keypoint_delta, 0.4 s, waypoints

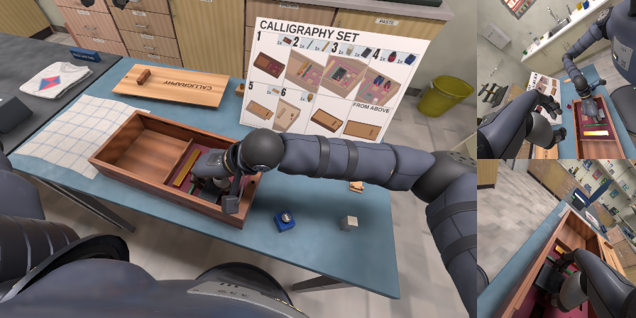R -66 470 236, -2 100 2, -94 -2 35, 44, tips 15 17 124, 24 76 125, 6 76 125, -10 43 56, -22 42 51. L -161 88 299, 0 100 0, -100 0 -4, 24, tips 16 -27 124, 24 -67 125, 7 -67 125, -10 -40 66, -21 -39 60. Base. Head 16 56. Camera 511, 0 82 57, 100 0 0

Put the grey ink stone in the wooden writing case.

R498506504489498500517501490t502520496i499489498m500490497r500500500l501500500 L501500500495500499504500499t500500500i500500500m500500500r500500500l500500500 B500500500
